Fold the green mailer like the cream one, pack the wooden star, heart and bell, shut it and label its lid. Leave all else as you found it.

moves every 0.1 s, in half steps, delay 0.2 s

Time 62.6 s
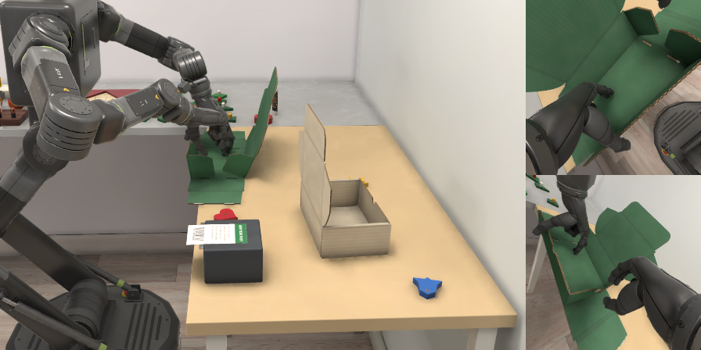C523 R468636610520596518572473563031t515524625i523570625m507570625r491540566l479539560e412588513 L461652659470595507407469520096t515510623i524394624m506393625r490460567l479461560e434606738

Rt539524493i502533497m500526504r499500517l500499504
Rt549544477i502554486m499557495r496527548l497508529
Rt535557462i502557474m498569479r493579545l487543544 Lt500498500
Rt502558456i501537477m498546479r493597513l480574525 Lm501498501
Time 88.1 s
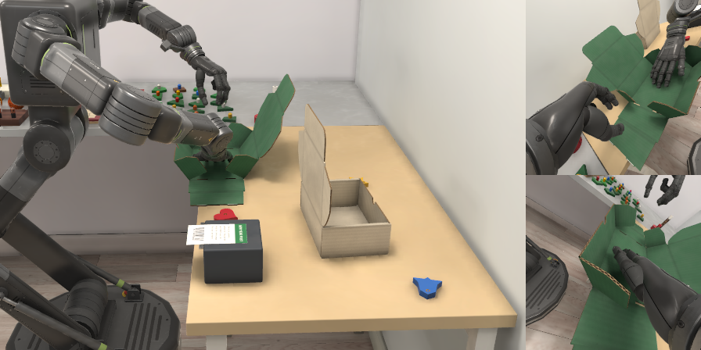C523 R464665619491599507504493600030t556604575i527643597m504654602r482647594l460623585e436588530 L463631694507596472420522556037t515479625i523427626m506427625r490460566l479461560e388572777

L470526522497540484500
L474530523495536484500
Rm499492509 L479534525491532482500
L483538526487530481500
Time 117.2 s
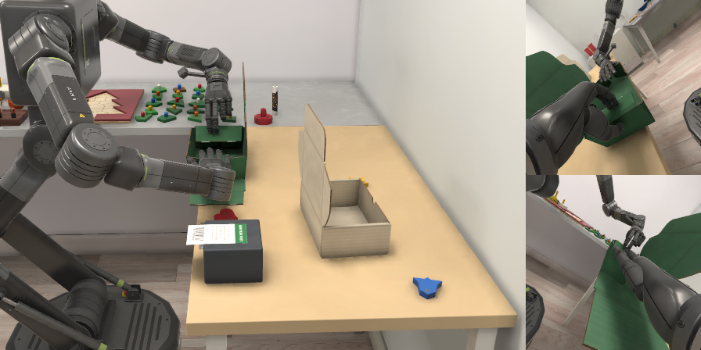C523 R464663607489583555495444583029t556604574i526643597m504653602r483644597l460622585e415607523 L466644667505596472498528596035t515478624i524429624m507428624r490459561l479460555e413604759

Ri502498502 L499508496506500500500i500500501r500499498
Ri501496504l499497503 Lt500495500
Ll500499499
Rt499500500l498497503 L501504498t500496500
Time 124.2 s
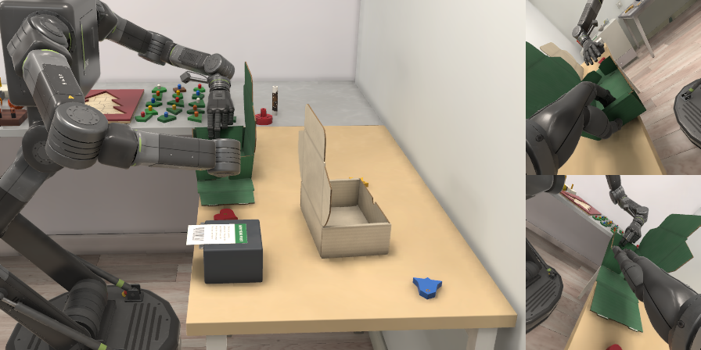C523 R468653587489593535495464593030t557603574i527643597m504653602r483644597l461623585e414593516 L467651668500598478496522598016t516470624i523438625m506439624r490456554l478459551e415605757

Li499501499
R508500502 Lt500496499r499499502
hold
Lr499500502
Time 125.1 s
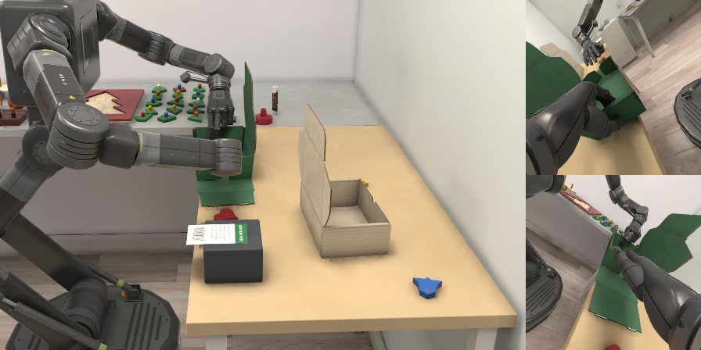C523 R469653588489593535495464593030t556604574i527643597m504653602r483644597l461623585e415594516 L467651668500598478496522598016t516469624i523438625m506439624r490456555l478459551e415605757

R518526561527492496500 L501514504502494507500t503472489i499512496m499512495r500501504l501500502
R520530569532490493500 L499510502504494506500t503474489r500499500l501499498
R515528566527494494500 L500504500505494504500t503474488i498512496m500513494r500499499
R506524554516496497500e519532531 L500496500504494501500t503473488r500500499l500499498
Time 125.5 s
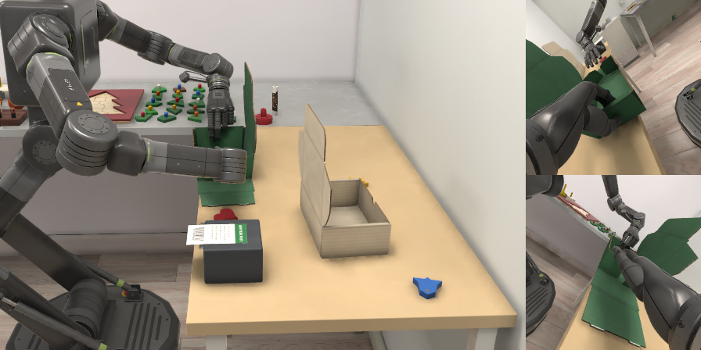C523 R471656597489587548490451587030t556604574i527643597m504653602r483644597l461623585e418602522 L467651669501598479494521598010t516465623i523440624m506440624r490458558l479460555e415605758

R500522538 L497494501r500500499l500500498
R498522520 Li499512496r500500499l500499498
R498522508 L497496501500498500500
R497520501m500501498
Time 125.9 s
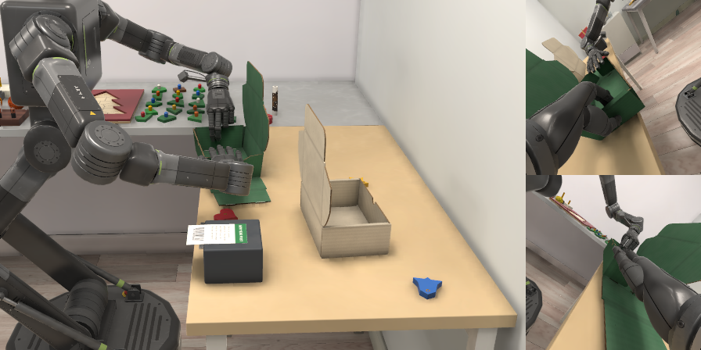C523 R472661605489584554488445583030t556604574i527643597m504654602r483644597l461623585e421607527 L467650669502598481491519598006t517463623i523441624m507443623r490457557l478459553e415604758

R499518496 Lt502473488i498511496m498510496r500500499l500499498
R499516491m500499501 L498498499499500502500
R498514487m500498502
R499514485
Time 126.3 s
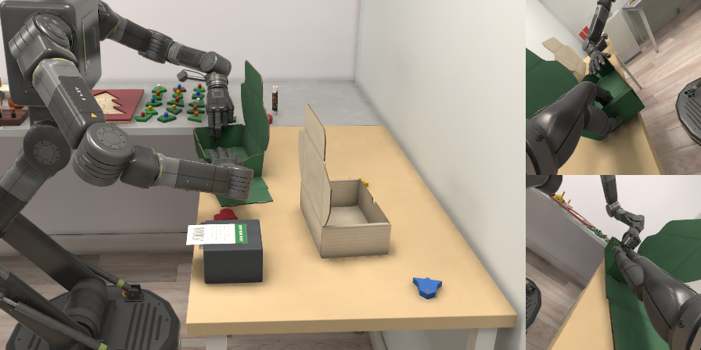C523 R473663605490583555488444582032t556604574i527646594m504655599r483644597l461623585e421608528 L467650669503598481491519598004t516463623i523443624m506445623r490456556l478458551e414604758

R499514485m500498503
Rm500498503
Lt502473487i499511496
Ri501496505m500496504
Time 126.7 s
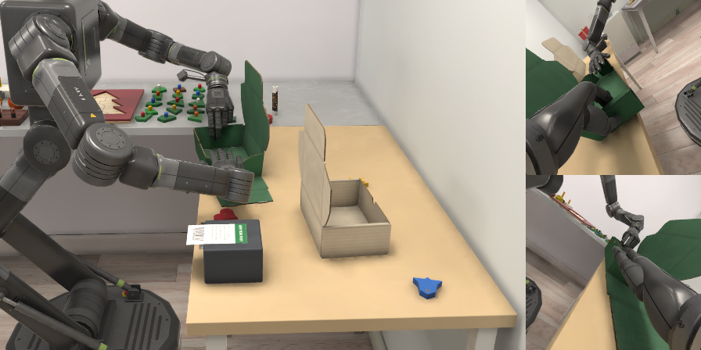C523 R473663604490583555488444582032t556604574i526647592m504655600r483644597l461623585e421608528 L467650669502598481491519598004t516463623i522442624m505445624r490456556l478458551e415604758

Ri501495506m500496505
hold
Ri501495506m500497504
Ri501495506
Ri501495506 L499498497
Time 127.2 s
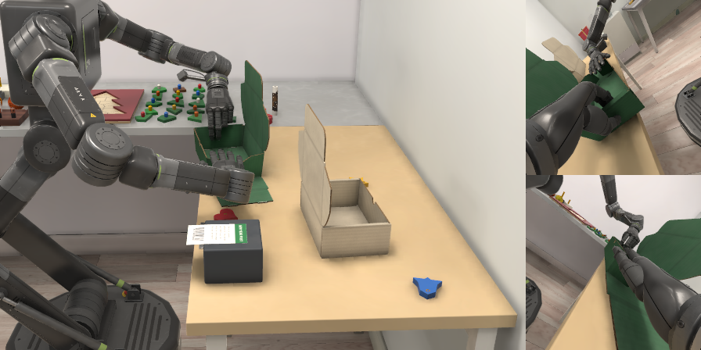C523 R473663603490583555488444582031t556604574i526645594m504654601r483644597l461623585e421608528 L467650669502598481491519598004t516463623i523443624m505445624r490456556l478458551e415604758

Ri501495506
Ri502495507
Rm500496504
Ri501493509
R495512496i501493509 L500500500t501472487
R495496496i501492510 L500502500
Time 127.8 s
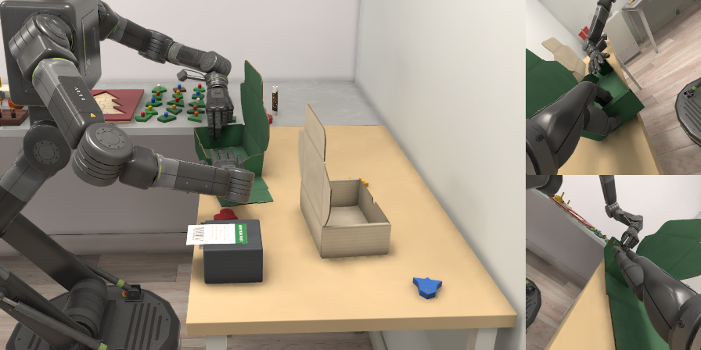C523 R473663603490583555488444582031t556604574i527647592m504651604r483644597l461623585e421608528 L467650669502598481491519598004t516463623i523443624m505445623r490456556l478458551e415604758

R497480497 L501504498
R512478502496492499500i501492509m500502498 L501504498
R529484509498486499500i500494506m500503497
R539492515498480499500i499498501m500503497
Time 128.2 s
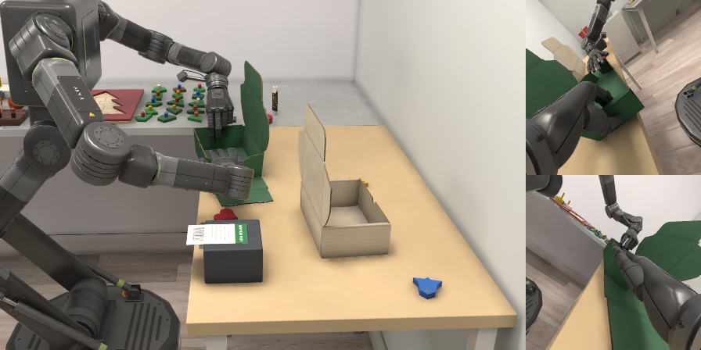C523 R473661603489583554488445582027t556604574i528641600m504650605r483644597l461623585e421607527 L467650669502598481491519598004t516462623i523443624m505445624r490456556l478458551e414604758

R541496515498480499500i499503496
R527506513i499506493e542500541
R510518509500494500500e521504526
R499526504
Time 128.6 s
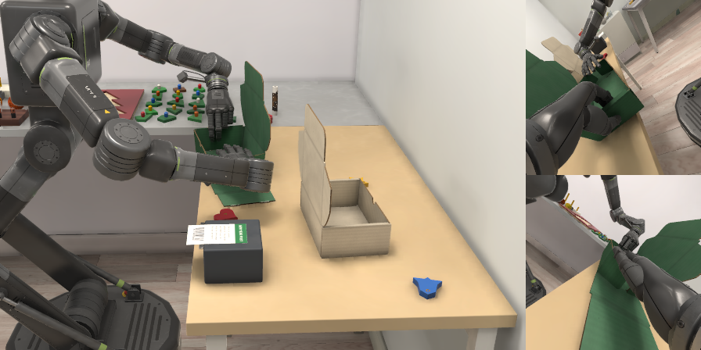C523 R480659605483584552478445581028t556604574i527639601m504653602r483644597l461623585e429607534 L467651668502598481491519598004t516462623i523442624m505445624r490456556l478458551e414604758

R496524499
R500518494l499499501
R499514489i500499501l498498503
R500512487i500499502
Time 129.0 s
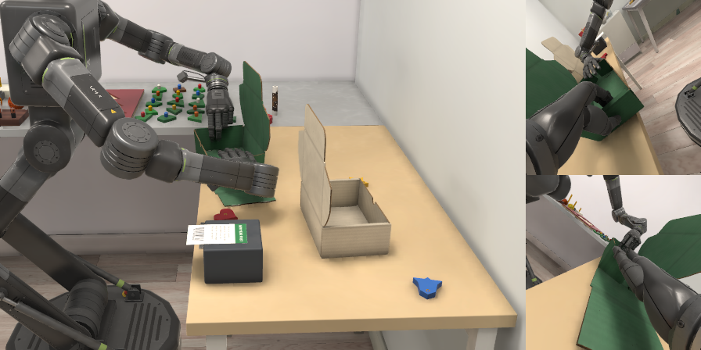C523 R481663606483583553476444580030t556604574i527644595m504653602r483644597l461625582e432609538 L467651669502598481491519598004t516462623i523442624m505444624r490456556l478458551e414604758

R500514487
Rl499495505
Rl499495505 Lt500473487i499512495m501508496
Ri501497504l498496504
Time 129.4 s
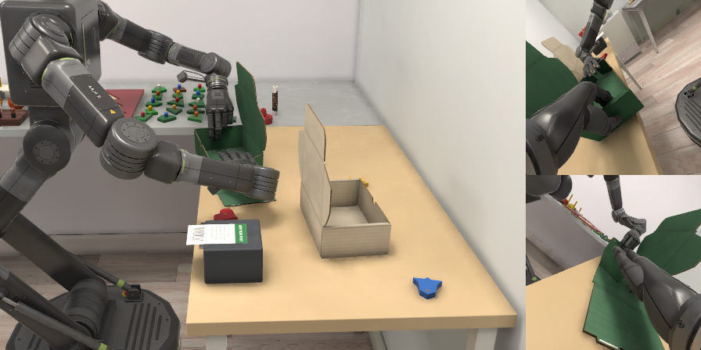C523 R481663604484583553476444579031t556604574i526645594m504653602r483644597l461625582e432609538 L467651669502598481491519598004t516462623i523442624m505444624r490456556l478458551e414604758

R496510499l498497503
Ri501496505
Ri501495506
Rl500498503
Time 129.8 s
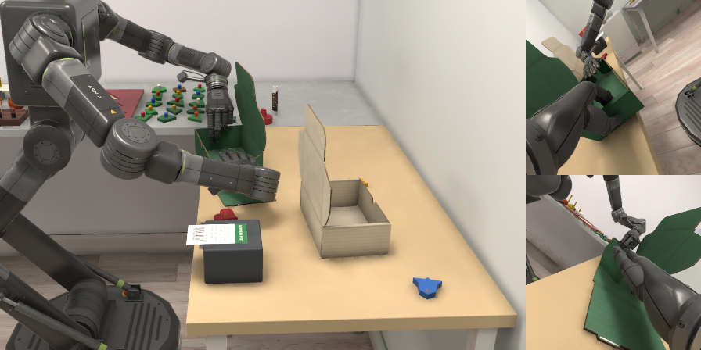C523 R481663604483583553476444579031t556604574i526645595m504653602r483644597l459622586e432609538 L467651669502598481490519598004t516462623i524442624m507444624r490456556l478458551e414604758

Ri501496504
Rl500499502
Ri501497503
Rl500497503 L498504499
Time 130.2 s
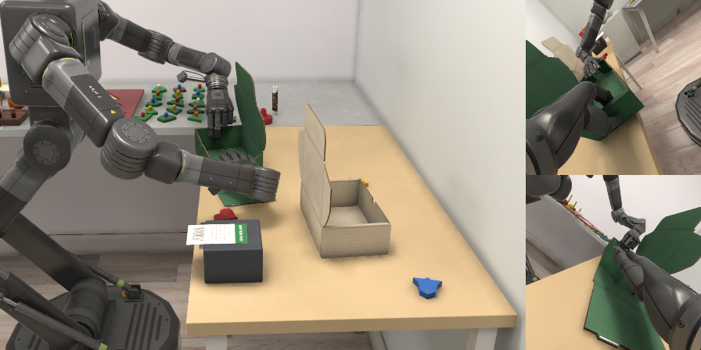C523 R481663603483583553476444579029t556604574i527642598m504653602r483644597l460623585e432609538 L467651669502598481490519598004t516462623i524442624m507444624r490456556l478458551e414604758

Ri501498503l500495504 L498510499
L498514499
Ri501498502l499500500 L497520501
Rl499502498 L497524501
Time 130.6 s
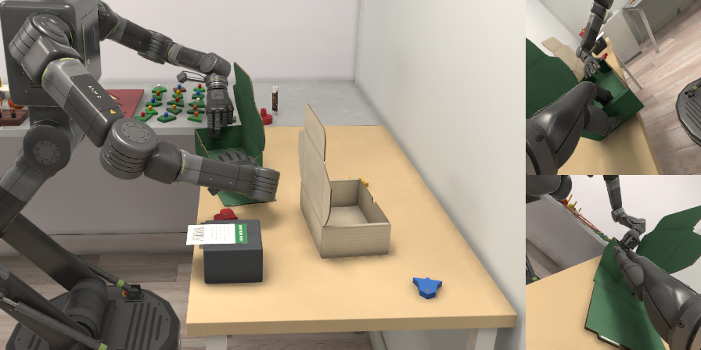C523 R481663603483583553477444579030t556604574i527643597m504653602r483644597l461620588e432609538 L467651668503598481490519598004t516462623i524442624m507444624r490456556l478458551e414604758

L497528501t503473488m499511495
hold
Ri500498503
hold
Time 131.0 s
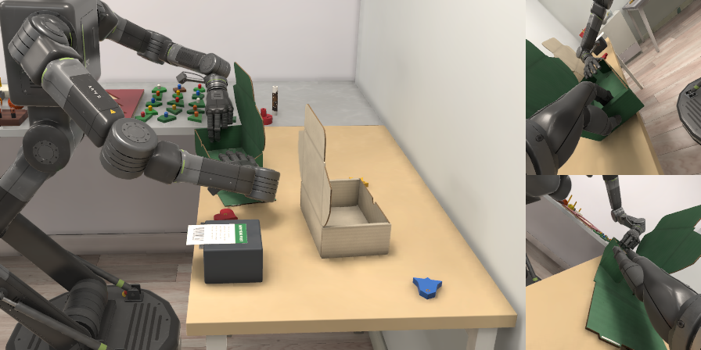C523 R481663603482583553477444580030t556604574i526644597m504653602r483644597l460622585e432609539 L467651668504598481491519598004t517462623i524442624m507445624r490456555l478458551e414605758

Ri501498503
Lt501476490i497510496m498509495
Lt500489496i499505498m499504498
Ri502497503 Lt500501500i501500500m501500500
Li501499500m501499500
Ri502497503 Lt500501500i500498500m500498500
Ri501497503 L497526503t500501500i500497500m500497500r500500501
Lt500502499i500496500m500496500
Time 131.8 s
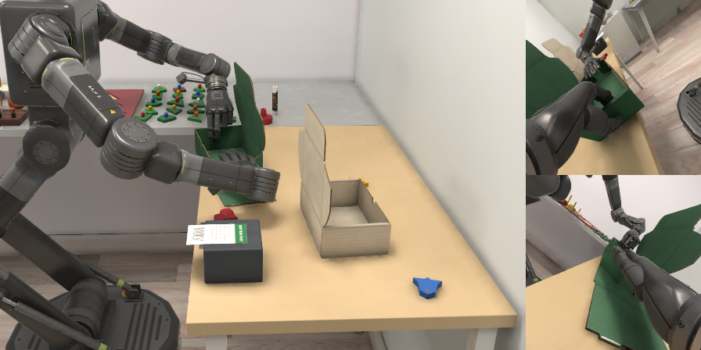C523 R481664603482583553477444580030t556604574i527644597m504653602r483644597l460622585e432609539 L467651668504598481491520598007t517465624i524442624m508444624r490456555l478458550e414605758

Ri501497503 Lt499506500i500495501m500493501r500503504l500501501
Ri501497504 Lt498507501r500501507l501502505
Lt498505501m499496501r500503512l501502507
Rl500500501 Lt499501501m499498501r500502513
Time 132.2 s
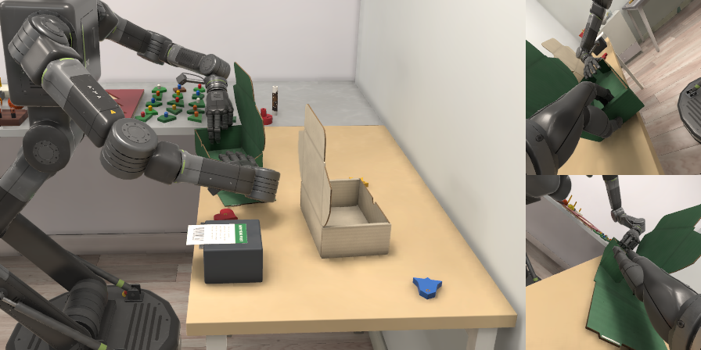C523 R481664603482583553477444580029t556604574i527642598m504653602r483644597l460622585e432609539 L467652668505598481491520598018t517470623i524436625m507437624r490458555l478458551e414605758

Ri501498502 Lr500501510
Li500499500r500500510l500500502
Lr500500510
Ri502499501 Lr500499511
